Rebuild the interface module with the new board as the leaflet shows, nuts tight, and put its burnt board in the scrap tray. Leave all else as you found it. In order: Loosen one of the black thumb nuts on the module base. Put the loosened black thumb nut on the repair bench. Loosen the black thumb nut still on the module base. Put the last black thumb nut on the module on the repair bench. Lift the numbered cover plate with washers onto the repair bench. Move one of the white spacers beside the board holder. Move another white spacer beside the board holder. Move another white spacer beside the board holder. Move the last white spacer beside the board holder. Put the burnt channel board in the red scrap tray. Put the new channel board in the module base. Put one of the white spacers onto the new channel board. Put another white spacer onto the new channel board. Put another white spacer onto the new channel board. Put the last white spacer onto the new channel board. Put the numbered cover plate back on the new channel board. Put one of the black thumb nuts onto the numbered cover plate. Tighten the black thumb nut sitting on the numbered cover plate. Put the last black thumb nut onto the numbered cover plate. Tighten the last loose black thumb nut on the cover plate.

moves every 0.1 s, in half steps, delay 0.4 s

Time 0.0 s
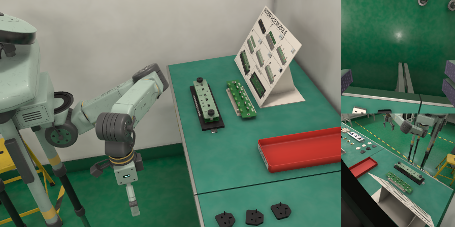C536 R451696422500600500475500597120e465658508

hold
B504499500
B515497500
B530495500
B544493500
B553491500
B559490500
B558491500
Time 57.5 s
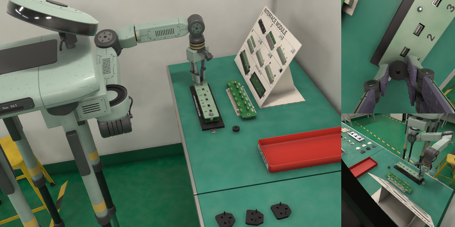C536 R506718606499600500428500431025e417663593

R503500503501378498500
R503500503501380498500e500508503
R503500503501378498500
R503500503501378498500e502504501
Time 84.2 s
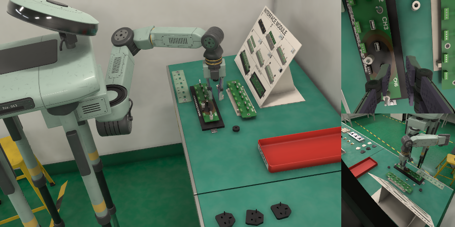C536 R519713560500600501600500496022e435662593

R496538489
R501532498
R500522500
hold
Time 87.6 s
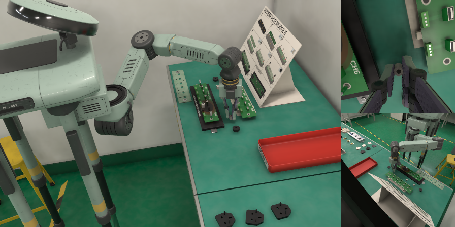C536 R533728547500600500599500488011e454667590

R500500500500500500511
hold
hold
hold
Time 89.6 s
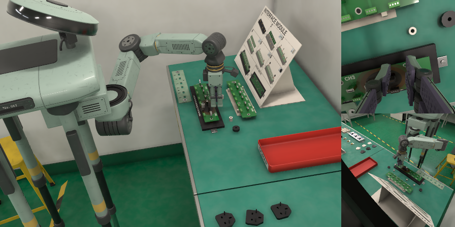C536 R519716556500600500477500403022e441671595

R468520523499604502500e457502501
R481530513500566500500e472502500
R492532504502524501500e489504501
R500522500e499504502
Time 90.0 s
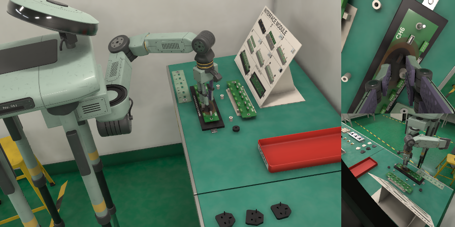C536 R511716562500600500413501451022e430671596

R500508500500500500500e500502500
R500500500
hold
R500500500500500500486
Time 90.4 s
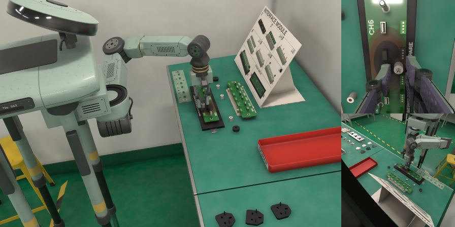C536 R507722564500600500401500489022e423673596

R500500500
hold
hold
hold
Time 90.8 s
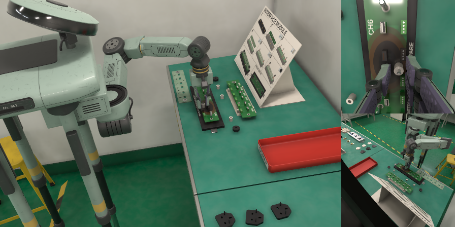C536 R507722564500600500401500489022e423673596

hold
hold
R500500500500500500490
R500498500
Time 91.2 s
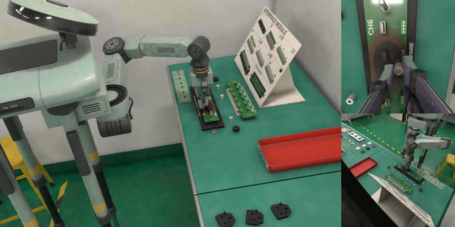C536 R507722564500600500401500489012e423673596

R500490500
R500478500
R500464500
R504454501
R524460502
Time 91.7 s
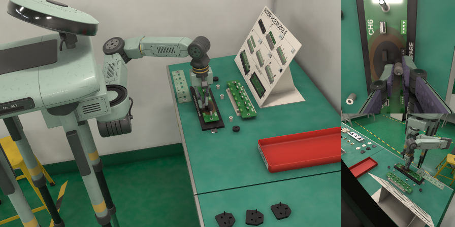C536 R507722564500600500401500489011e423673596

R553474505
R583492510
R600512511
R586542510
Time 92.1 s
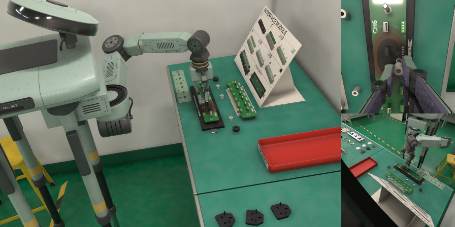C536 R507715564500600500401500489011e424670596

R557568506
R529570503
R507558501
R498540499
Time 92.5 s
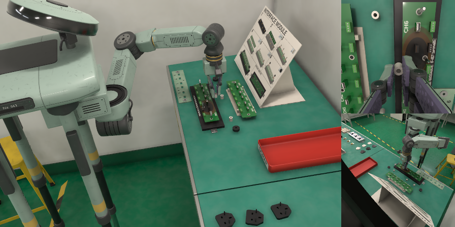C536 R523713566499600500401499489011e439668594

R500526500
R500512500
hold
hold
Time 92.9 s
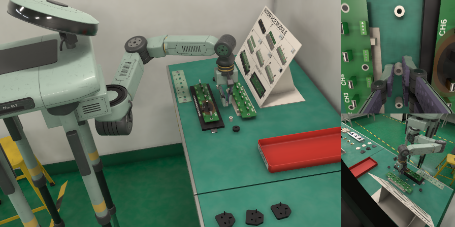C536 R531726567500600500401500489011e446674595

R500500500500500500511
hold
hold
hold
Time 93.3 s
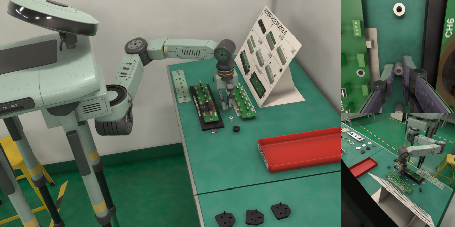C536 R531729567500600500401500489011e445676595

hold
hold
R500494500
R500484500
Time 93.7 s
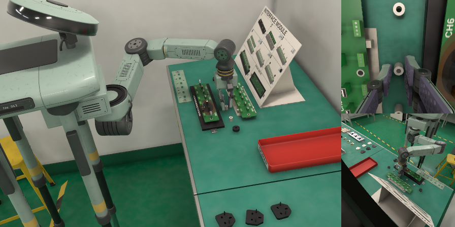C536 R531729567500600500401500489023e445676595

R500476500
R500474500
R495470503500500500540
R485468506500500500540
R473470511500500500540
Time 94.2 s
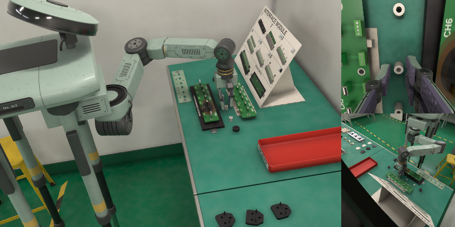C536 R531728567500600500401500489022e445675595

R463480513500500500540
R456490515
R455496517
R455500517
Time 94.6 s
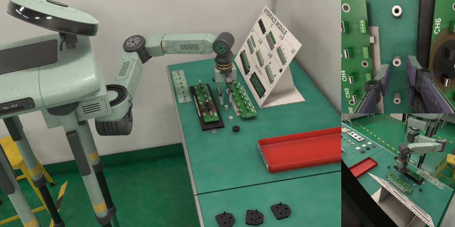C536 R530721568500600500401500489026e444672595

R455500517
R457506516
R462514515
R473522511
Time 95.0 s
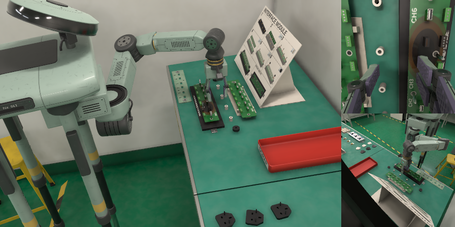C536 R521718571501600500401501489060e435671596

R488526505
R497526500
R500522500
R500516500
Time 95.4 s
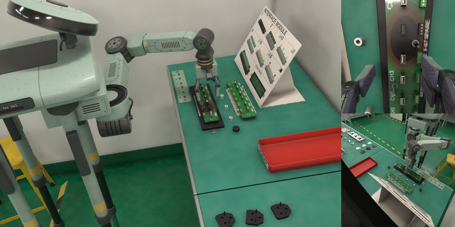C536 R512720574501600500401501489066e425673596

hold
hold
hold
R500500500500500500482
